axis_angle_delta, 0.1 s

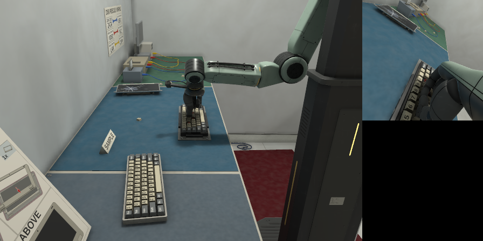R 192 479 22, 1 1 -100, 99 -10 1, 0, tips 22 48 127, 26 62 128, 8 54 76, -13 51 68. Base. Camera -941 527 505, 91 -1 -41, -1 -100 0

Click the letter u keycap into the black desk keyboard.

position: -0.2 -0.1 0.4; rotation: -0.86 0.44 0.26 1.0; thumb: 0.0 -0.3 0.1; index: -0.1 0.5 0.1; middle: 0.0 -0.1 0.5; ring: 0.0 0.0 0.4
base: 0.0 0.0 0.0
